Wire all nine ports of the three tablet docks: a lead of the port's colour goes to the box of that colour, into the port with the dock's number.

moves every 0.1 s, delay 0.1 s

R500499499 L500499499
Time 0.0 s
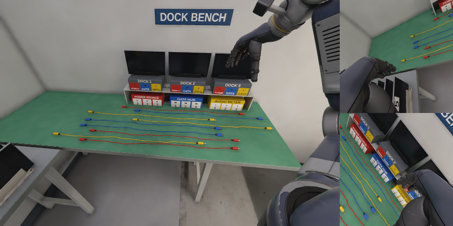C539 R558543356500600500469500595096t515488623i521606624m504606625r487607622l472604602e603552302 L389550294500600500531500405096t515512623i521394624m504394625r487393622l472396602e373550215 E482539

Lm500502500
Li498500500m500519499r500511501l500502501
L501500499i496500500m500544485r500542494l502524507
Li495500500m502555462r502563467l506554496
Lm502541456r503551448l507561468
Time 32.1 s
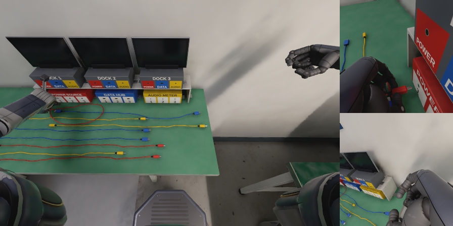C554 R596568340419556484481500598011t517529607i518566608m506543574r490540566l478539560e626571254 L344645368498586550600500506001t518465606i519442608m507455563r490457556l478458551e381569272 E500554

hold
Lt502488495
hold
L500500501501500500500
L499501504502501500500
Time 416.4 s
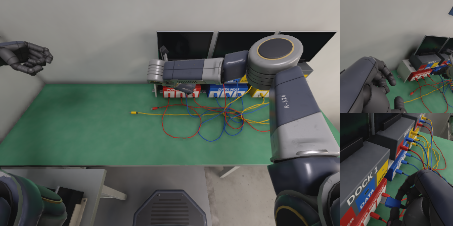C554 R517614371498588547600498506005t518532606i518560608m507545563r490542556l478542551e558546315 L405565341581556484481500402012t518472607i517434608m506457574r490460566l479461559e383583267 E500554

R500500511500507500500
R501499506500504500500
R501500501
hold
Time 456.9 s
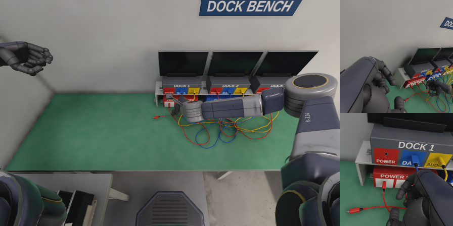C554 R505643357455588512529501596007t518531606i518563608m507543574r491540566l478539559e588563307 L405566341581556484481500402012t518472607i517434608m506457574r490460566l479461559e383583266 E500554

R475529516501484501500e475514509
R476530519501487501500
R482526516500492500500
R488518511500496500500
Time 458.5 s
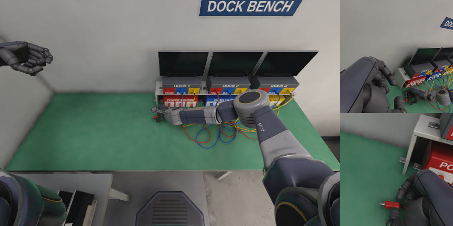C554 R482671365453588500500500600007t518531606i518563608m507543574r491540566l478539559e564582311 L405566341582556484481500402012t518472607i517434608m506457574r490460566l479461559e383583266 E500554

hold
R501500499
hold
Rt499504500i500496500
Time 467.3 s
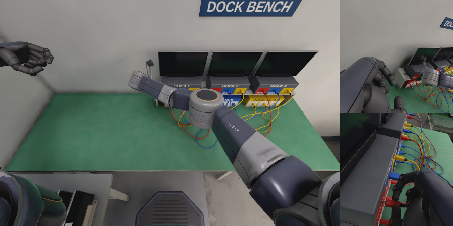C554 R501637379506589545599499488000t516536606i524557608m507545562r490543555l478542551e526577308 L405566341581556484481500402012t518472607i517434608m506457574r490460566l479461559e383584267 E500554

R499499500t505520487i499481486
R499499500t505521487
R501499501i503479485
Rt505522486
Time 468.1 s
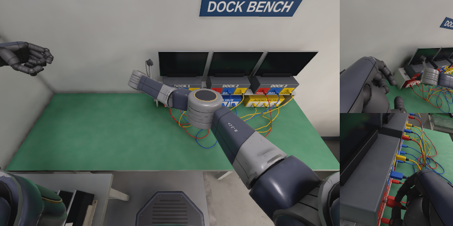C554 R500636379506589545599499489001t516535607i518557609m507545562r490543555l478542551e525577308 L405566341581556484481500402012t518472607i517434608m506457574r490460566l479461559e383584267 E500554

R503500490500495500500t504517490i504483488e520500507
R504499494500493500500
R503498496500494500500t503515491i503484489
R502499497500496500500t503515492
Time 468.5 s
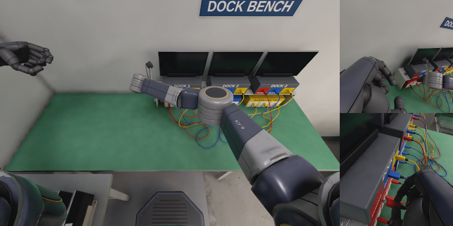C554 R501636376502589545600499496001t516535607i518557609m507545562r490543555l478542551e533577310 L405566341582556484481500402012t518472607i517434608m506457574r490460566l479461559e383583266 E500554

R502500498500498500500i503485490
Rt503514492
R501499499t502514493
hold
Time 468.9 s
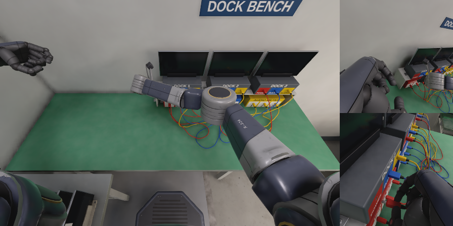C554 R501636376501589546600499499001t516535607i519557609m507545562r490543555l478542551e536577311 L405566341582556484481500402012t518472607i517434608m506457574r490460566l479461559e383583266 E500554

Ri502486490
R501499499501500500500t503513493
R501499500503500501500
R501499500504501501500t502513493
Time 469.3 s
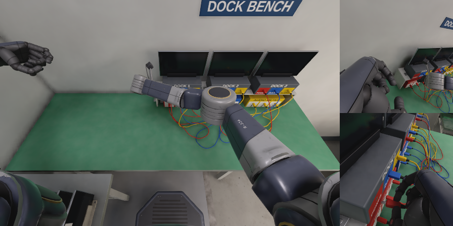C554 R501636376501589546600500499001t516535607i521557609m507545562r490543555l478542551e536577311 L405566341582556484481500402012t518472607i517434608m506457574r490460566l479461559e383583266 E500554

R501499501504501500500
R501500501503501500500
R501500501503501500500
R501499502503501500500
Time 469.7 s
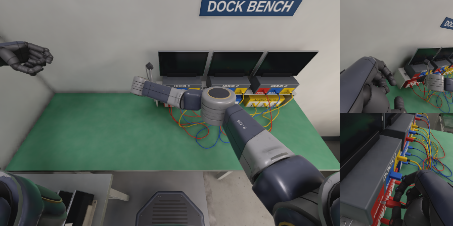C554 R501636377501586551600500497001t515535606i521557609m507545562r490543555l478542551e536578311 L405566341582556484481500402012t518472607i517434608m506457574r490460566l479461559e383583266 E500554

R501499503
R501499504
R501499504
hold
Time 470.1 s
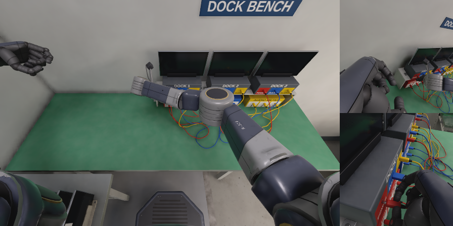C554 R501636379502585553600500496001t515535606i521557609m507545562r490543555l478542551e534578310 L405566341582556484481500402012t518472607i517434608m506457574r490460566l479461559e383583266 E500554

hold
hold
Rt503515492i501485490
Rt504520488i502480485
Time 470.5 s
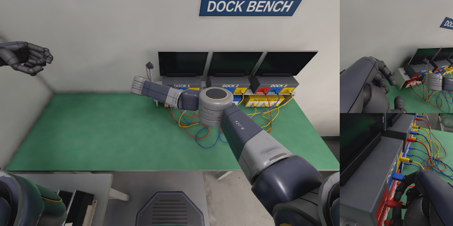C554 R501636380502585553600500496001t515536606i521557609m507545562r490543555l478542551e534578310 L405566341582556484481500402012t518472607i517434608m506457574r490460566l479461559e383583267 E500554

R500499501t505521487i503479484
R500499502i505478483
hold
hold
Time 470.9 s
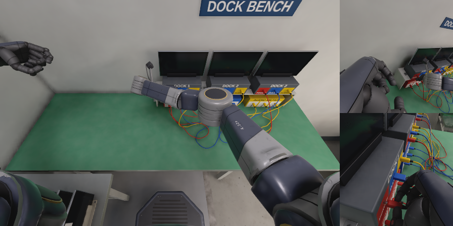C554 R501636380502585553600500496001t514536606i519558609m507545562r490543555l478542551e533578310 L405566341581556484481500402012t518472607i517434608m506457574r490460566l479461559e383583267 E500554

hold
hold
hold
hold
hold
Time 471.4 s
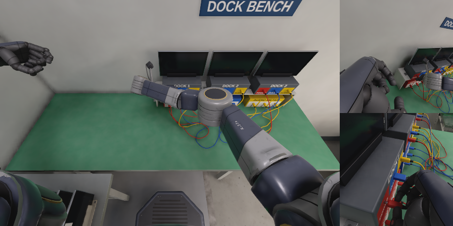C554 R501636380502585553600500496001t514536606i519558609m507545562r490543555l478542551e533578310 L405566341582556484481500402012t518472607i517434608m506457574r490460566l479461559e383583267 E500554

hold
Rt505522486i505477481
hold
R500499502
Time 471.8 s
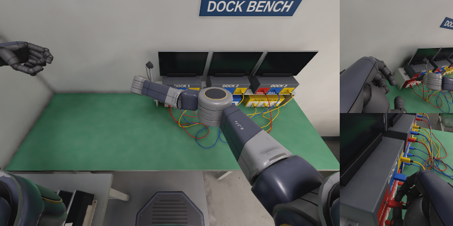C554 R501636380502585553600500496001t514536606i519558609m507545562r490543555l478542551e533578310 L405566341581556484481500402012t518472607i517434608m506457574r490460566l479461559e383583267 E500554

R500498503
R500498504
R500498505
R499498507
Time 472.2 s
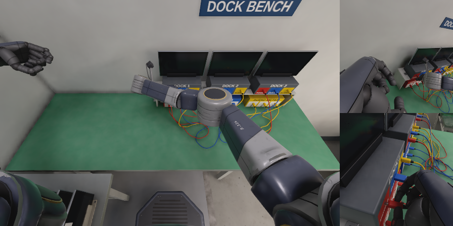C554 R501636381502585552600500496000t512536606i519558609m507545562r490543555l478542551e532578310 L405566341581556484481500402012t518472607i517434608m506457574r490460566l479461559e383583267 E500554

R499498507
R499499506
R500499505
R500498504
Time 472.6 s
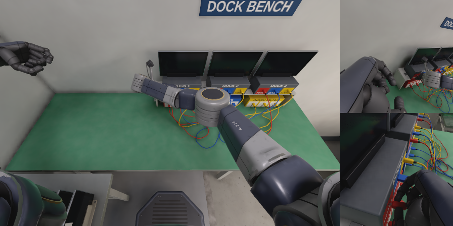C554 R501636383502585552600500496000t511536606i519558609m507545562r490543555l478542551e531577310 L405566341581556484481500402012t518472607i517434608m506457574r490460566l479461559e383583267 E500554

hold
hold
hold
hold
hold
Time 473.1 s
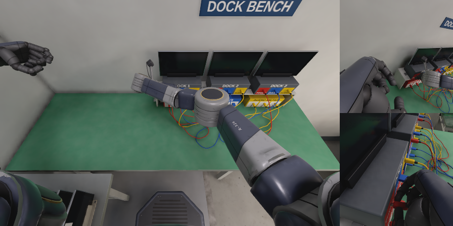C554 R501636383502585553600500496000t511536606i519557609m507545562r490543555l478542551e530577310 L405566341581556484481500402012t518472607i517434608m506457574r490460566l479461559e383583267 E500554

hold
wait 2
R500498501501500501500
R499498501501502501500
R499499500500505500500
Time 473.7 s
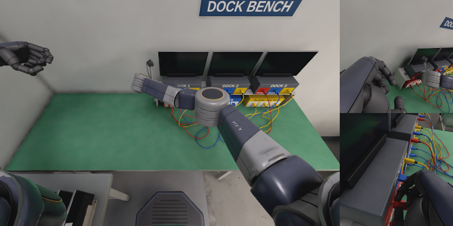C554 R501636383502585553600501496000t511536606i519557609m507545562r490543555l478542551e531577310 L405566341581556484481500402012t518472607i517434608m506457574r490460566l479461559e383583267 E500554

R498498501500508500500
R498498500500508500500
R499498500501505500500
hold
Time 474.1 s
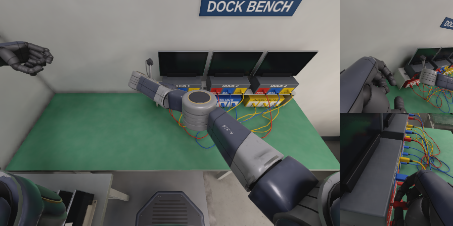C554 R500636383508585552599500485000t511536606i519558609m507545562r490543555l478542551e521576306 L405566341582556484481500402012t518472607i517434608m506457574r490460566l479461559e383583267 E500554

Rt509521488
hold
Rt509523486i505475479
Rt509525484i506474477
hold
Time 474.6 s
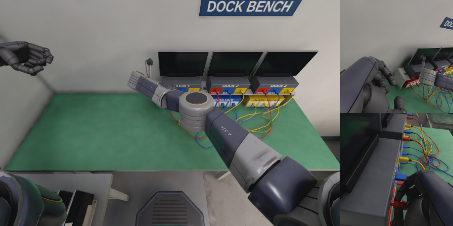C554 R500636383508585553599500484000t511536606i519557609m507545562r490543555l478542551e519576305 L405566341581556484481500402012t518472607i517434608m506457574r490460566l479461559e383583267 E500554

hold
R500498501
hold
R500498501500500501500
hold
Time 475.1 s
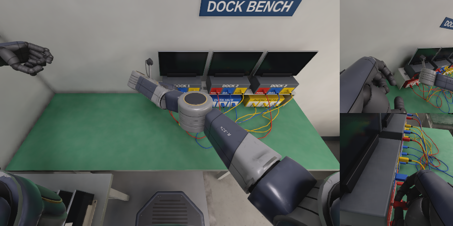C554 R500636384509585552599500484000t511536606i519558609m507545562r490543555l478542551e518576305 L405566341581556484481500402012t518472607i517434608m506457574r490460566l479461559e383583267 E500554

R501498501
R501498501501500500500
hold
hold
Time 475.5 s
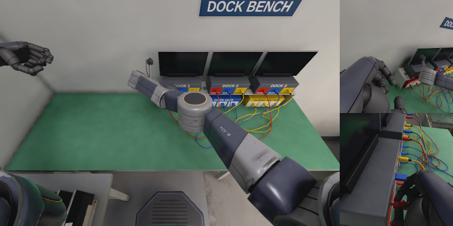C554 R500636384509585552598501483000t511536606i519558609m507545562r490543555l478542551e518576304 L405566341581556484481500402012t518472607i517434608m506457574r490460566l479461559e383583267 E500554

hold
hold
R501497502
hold
R501496502
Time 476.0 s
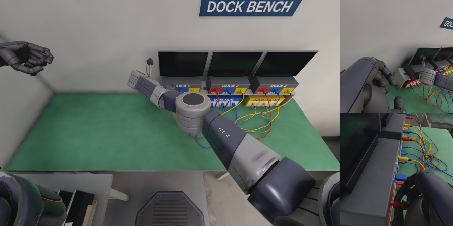C554 R500636384509585552598501482000t511536606i519558609m507545562r490543555l478542551e517576304 L405566341581556484481500402012t518472607i517434608m506457574r490460566l479461559e383583267 E500554

hold
hold
hold
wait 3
R501497502500499503500t510525484i506474475
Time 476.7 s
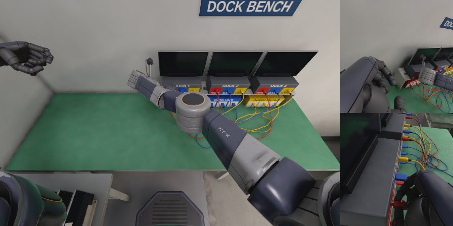C554 R500636384509585552598501482000t511536606i519558609m507545562r490543555l478542551e517576304 L405566341581556484481500402012t518472607i517434608m506457574r490460566l479461559e383583267 E500554

R502497501500499506500
R502497501501500507500
R502497501501500507500
R502497501501500507500
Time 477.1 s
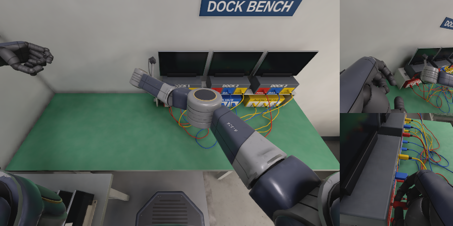C554 R500636383502585552598508483000t511537606i519558609m507545562r490543555l478542551e525576308 L405566341581556484481500402012t518472607i517434608m506457574r490460566l479461559e383583267 E500554

R502497501501500507500
R502497502500500505500
hold
hold
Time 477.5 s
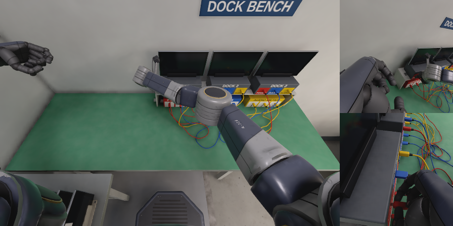C554 R500636383495585552597516483000t511537606i519558609m507545562r490543555l478542551e531576310 L405566341582556484481500402012t518472607i517434608m506457574r490460566l479461559e383583267 E500554

hold
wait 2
R501497502501499501500
hold
R501497503501500502500
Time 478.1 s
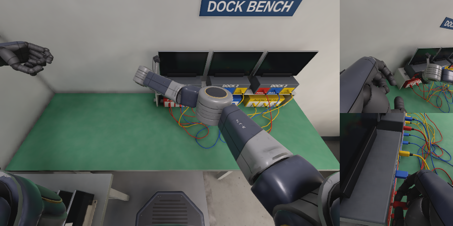C554 R500636383495585552597516483000t511537606i519558609m507545562r490543555l478542551e532576310 L405566341582556484481500402012t518472607i517434608m506457574r490460566l479461559e383583267 E500554

hold
R501497504501500502500
hold
Rt511524484
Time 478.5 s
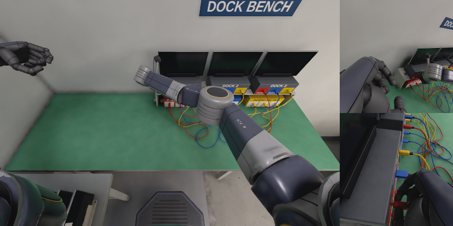C554 R500636384493585552597519483000t511537606i519558609m507545562r490543555l478542551e533577311 L405566341582556484481500402012t518472607i517434608m506457574r490460566l479461559e383583267 E500554

hold
hold
hold
R502497504
R502497505500500502500
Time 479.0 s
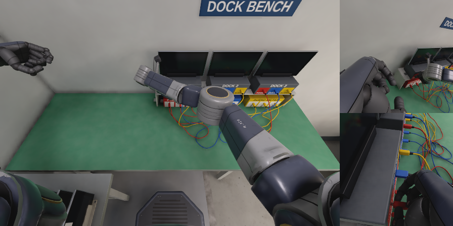C554 R500636384493585552597519483000t511537606i519558609m507545562r490543555l478542551e533577311 L405566341582556484481500402012t518472607i517434608m506457574r490460566l479461559e383583267 E500554

hold
R502497505501499500500
R501497506
R501497506501500500500
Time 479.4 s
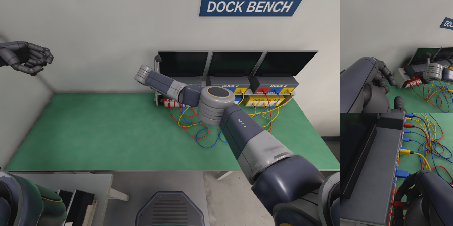C554 R500636384492585552597520483000t511537606i519558609m507545562r490543555l478542551e534577311 L405566341581556484481500402012t518472607i517434608m506457574r490460566l479461559e383583267 E500554

R501497506501500501500
R501497505501500502500t508526481i505474480
hold
hold
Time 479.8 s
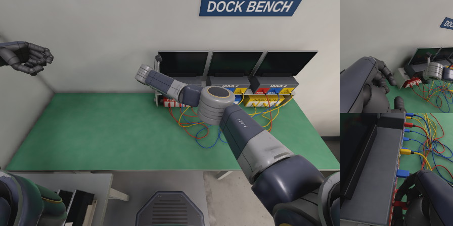C554 R500636384491585552596521483000t513536606i519558608m507545562r490543555l478542551e534577311 L405566341581556484481500402012t518472607i517434608m506457574r490460566l479461559e383583267 E500554

R501500500500500500500
hold
hold
hold
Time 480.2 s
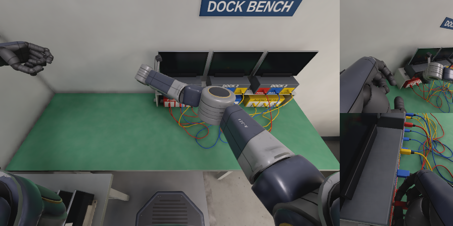C554 R500636384491585552596521482000t512537606i519558609m507545562r490543556l478542551e534577311 L405566341582556484481500402012t518472607i517434608m506457574r490460566l479461559e383583267 E500554

R501499499
hold
hold
hold
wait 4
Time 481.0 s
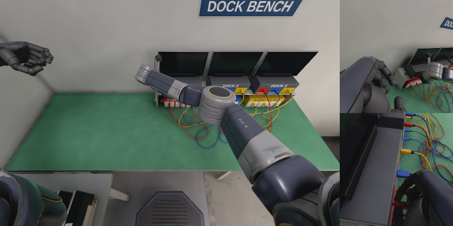C554 R500636384491585552596521482000t512537606i519558609m507545562r490543556l478542551e534577311 L405566341582556484481500402012t518472607i517434608m506457574r490460566l479461559e383583266 E500554

hold
Rt509524483i505475481m500500501r500500501l500500501
Rt507514491i503484489m500499505r500499502l501498502
Rt506501499i500498496m500498508r500499505l500499504
Rt505494502i499504499m500500506r500498506l500498505
Rt504494501i499505499m499501505
Rt503495501m499501504
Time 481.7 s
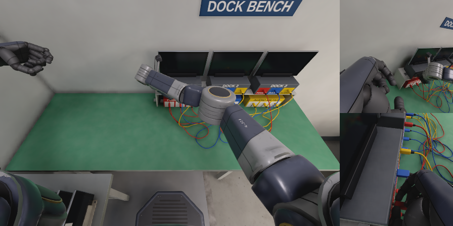C554 R500636384491585552596521483003t517534607i518560608m507544570r490541561l478540555e534577311 L405566341582556484481500402012t518472607i517434608m506457574r490460566l479461559e383583266 E500554

Rt502496500i500502500r500500502l501500502
Ri500499500m500500502
Ri500499500m500499501r500500502
R502498501t502498500m500499501r500500502l500500502
R502498501501500500500
R502498499t503499501r500499501
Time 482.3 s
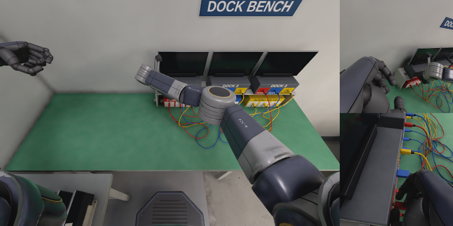C554 R500636384491585552596521483007t517531606i518563608m506544574r490541565l479540558e534577311 L405566341582556484481500402012t518472607i517434608m506457574r490460566l479461559e383583266 E500554

R502498498t503499501r500499501
R503498497
R502499497500500500500
R502500496t502500501
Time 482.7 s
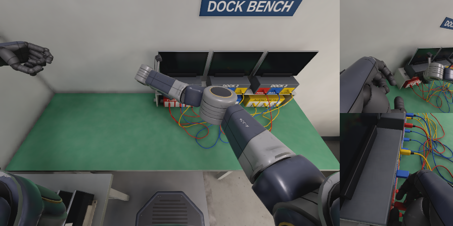C554 R500635383491584553596521483008t518530606i518563608m506543574r490540566l479539559e536577311 L405566341582556484481500402012t518472607i517434608m506457574r490460566l479461559e383583266 E500554

R502500493500498498500t501501501
R502501489500496495500t499501500
R501501486500494493500
R501501485500492491500
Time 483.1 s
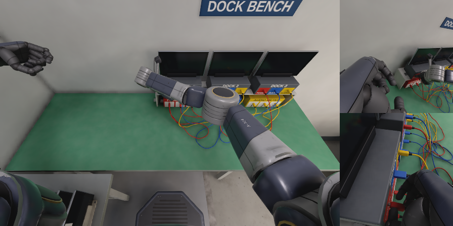C554 R500636381492585552597518486008t519530607i518563608m506543574r490540566l479540559e538578311 L405566341582556484481500402012t518472607i517434608m506457574r490460566l479461559e383583266 E500554

R501502487500491490500t499501500
R501501490500492490500
R501500493500494493500
R501500496500497497500
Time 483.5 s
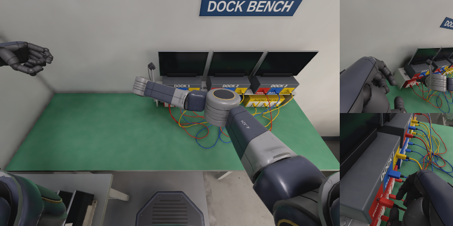C554 R501636376498586552600503498007t518531607i518563608m506543574r490540566l479540559e539580311 L405566341582556484481500402012t518472607i517434608m506457574r490460566l479461559e383583266 E500554

hold
hold
hold
Rt500504500i501495500
hold
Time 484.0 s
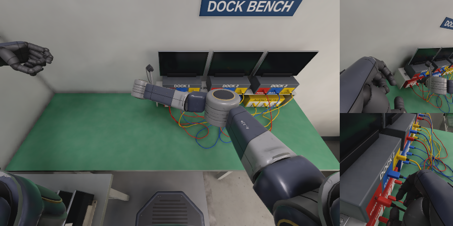C554 R501637375499586552600501501006t518532607i518563608m506543574r490540566l479540559e539580311 L405566341582556484481500402012t518472607i517434608m506457574r490460566l479461559e383583266 E500554

Rt500504500i501495500
Ri500495500
Ri500495500
Rt499502500i500495500
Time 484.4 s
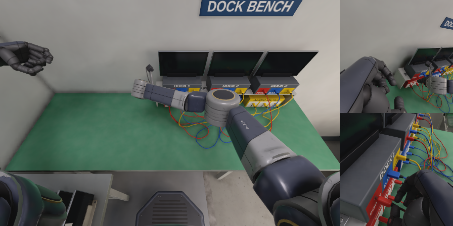C554 R501637375499586552600501501000t518536607i519556608m506543574r490540566l479540559e539580311 L405566341582556484481500402012t518472607i517434608m506457574r490460566l479461559e383583266 E500554

Rt500503499i501496499
hold
Rt500501498
Rt501507495i501492495m500500498r500500498l500500498
Rt502513492i503487491m500500497r500500497
Rt502515491i503485490m500500497l501500497
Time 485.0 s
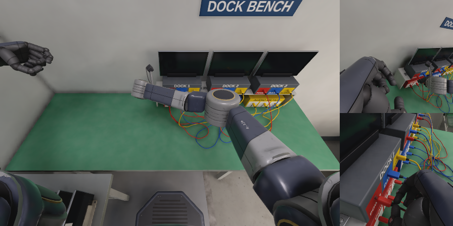C554 R501637375499586552600501501000t517537606i519553608m506543573r490540566l478540559e539580311 L405566341582556484481500402012t518472607i517434608m506457574r490460566l479461559e383583266 E500554

Rt502516491m500500497r500500497
R501498499m500500497r500500497l501501498
R500496499500501500500i503485489m500500497l500500498
R500496500m500500497r500500497l500500498
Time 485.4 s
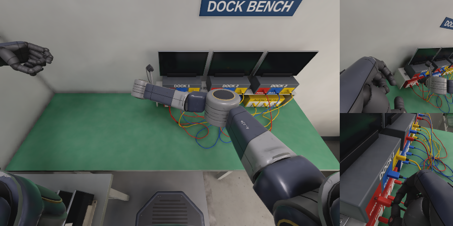C554 R501637375499586552600501501000t517537607i519553609m506543570r491540562l479540556e539580311 L405566341582556484481500402012t518472607i517434608m506457574r490460566l479461559e383583266 E500554

R500497502500502501500
R501498505500503502500t502516490i503484488m500500497r500500497l500501498
R501498507501503502500
R501498508501502502500
